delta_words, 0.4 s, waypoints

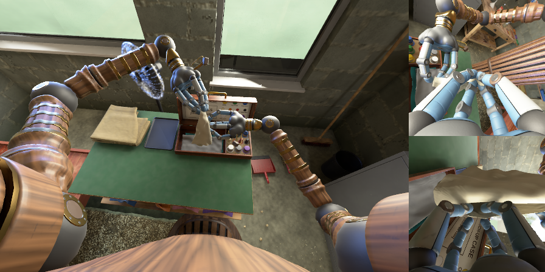R 31 658 483, -93 30 22, -4 -67 74, 32, tips 0 -26 179, 26 0 178, 0 26 179, -26 0 179. L -12 489 442, 52 52 -68, 42 -85 -33, 0, tips 0 10 180, 13 3 182, -1 -8 183, -14 -3 182. Camera 1707, 0 85 53, 100 0 0

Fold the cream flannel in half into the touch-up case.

R left 9 down 2 away 3 tipaway 0 open 1t500500499i500500500m500500500r500500500 L right 0t500473482i459497469m501543469r542503470
